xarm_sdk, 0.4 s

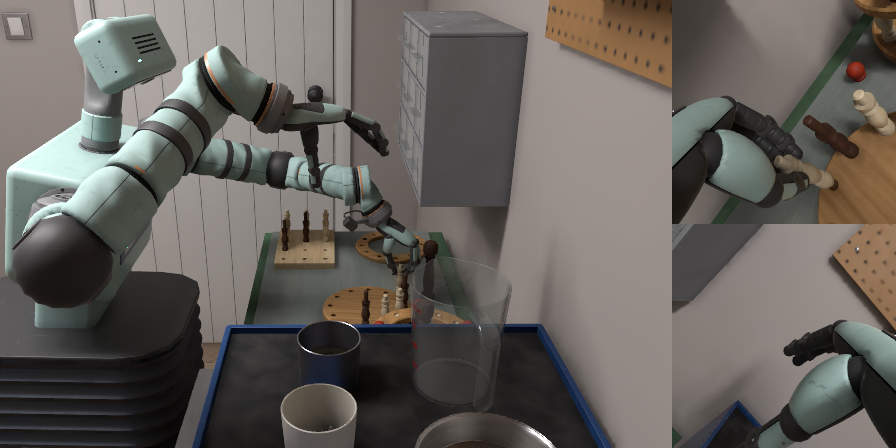R 496 -236 444, 43 8 -90, 88 17 43, 81, tips 13 -10 103, 18 89 104, 3 90 105. L 611 121 100, 0 0 -100, -98 19 0, 9, tips 13 -28 104, 20 -50 105, 5 -49 105. Base. Camera 484 -1071 710, -1 92 -39, 100 1 0
right.set_servo_cartesian([495.7, -235.8, 443.9, 154.3, -0.1, 101.0])
right.set_gripper_position(850)
right.move_thumb(12.6, -10.4, 103.3)
right.move_index(17.8, 89.0, 104.3)
right.move_middle(3.4, 89.7, 105.3)
left.set_servo_cartesian([611.2, 120.8, 100.0, 180.0, 0.1, -100.9])
left.set_gripper_position(94)
left.move_thumb(12.7, -28.0, 103.8)
left.move_index(19.8, -49.8, 104.8)
left.move_middle(5.4, -49.3, 104.7)
base.move(0.0, 0.0, 0.0)

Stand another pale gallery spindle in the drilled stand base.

right.move_thumb(12.6, -10.3, 103.3)
right.move_middle(3.4, 89.6, 105.3)
left.set_servo_cartesian([609.6, 122.9, 93.3, 179.9, 0.1, -100.9])
left.set_gripper_position(0)
left.move_thumb(13.5, -36.7, 101.2)
left.move_index(19.0, -45.4, 103.2)
left.move_middle(5.2, -44.8, 102.8)
base.move(-0.1, 0.0, 0.0)
